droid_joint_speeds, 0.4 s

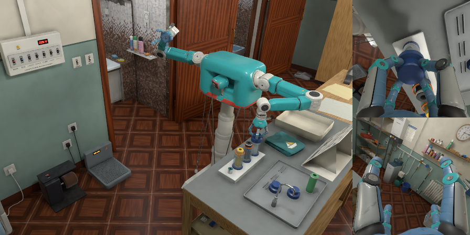R joints 46 82 15 129 -102 63 -32, 413 -292 1446, 90 44 -7, 39 -86 -33, 126, tips 0 -73 123, 72 0 123, 0 72 123, -72 0 123. L joints -5 90 -1 138 -94 86 161, 259 406 991, -1 0 -100, -42 91 0, 42, tips 0 27 123, 28 0 122, 0 -29 123, -28 0 122. Torso joints 513. Base. Camera 1658 1071 1996, -61 -60 -52, -71 71 2

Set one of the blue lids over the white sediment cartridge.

[0.01, 0.00, -0.02, -0.01, 0.00, 0.00, 0.00, 0.00, 0.000, 0.000, 0.000, 0.000, 0.000, 0.000, 0.000, 0.000, 0.000, 0.000, 0.000, 0.000, 0.05, -0.02, -0.11, -0.01, -0.06, -0.02, -0.50, 0.79, 0.000, 0.000, 0.000, 0.000, 0.000, 0.000, 0.000, 0.000, 0.000, 0.000, 0.000, 0.000, 0.000, 0.000, 0.000, 0.000]
